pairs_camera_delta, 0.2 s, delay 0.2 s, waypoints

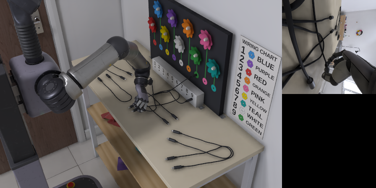R -22 75 1520, -49 84 23, 48 48 -74, 2, tips 14 28 90, 18 47 92, 5 37 53, -9 36 48. Base. Camera 1013, -6 -79 -62

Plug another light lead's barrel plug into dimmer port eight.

position x=+11 y=-54 z=-41 rotation rx=+1.1 ry=-14.3 rz=-9.4 grip=-2 thumb thumb_x=+2 thumb_y=+10 thumb_z=-4 index index_x=-1 index_y=-11 index_z=-6 middle middle_x=+0 middle_y=+0 middle_z=+0 ring ring_x=+0 ring_y=+0 ring_z=+0 | base forward=+0 left=+0 turn_left=+0.0
